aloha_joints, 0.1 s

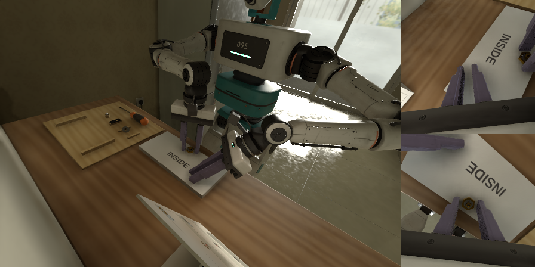R joints 79 -1 -83 79 -100 95 43, 429 70 36, -2 0 -100, 58 -82 -1, 37. L joints 62 67 -79 119 -116 38 14, 501 171 34, 51 -48 -71, -69 -72 0, 16. Torso joints 303. Base. Camera 773 419 438, -61 -55 -57, -72 68 11
[1.075, 1.169, -1.377, 2.078, -2.033, 0.670, 0.241, 0.13, 1.387, -0.012, -1.451, 1.371, -1.752, 1.660, 0.749, 0.29, 0.303, 0.000, 0.000, 0.000]

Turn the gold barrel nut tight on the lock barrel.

[1.070, 1.161, -1.383, 2.070, -2.042, 0.680, 0.246, 0.13, 1.407, -0.014, -1.477, 1.357, -1.724, 1.642, 0.247, 0.29, 0.303, 0.000, 0.000, 0.000]
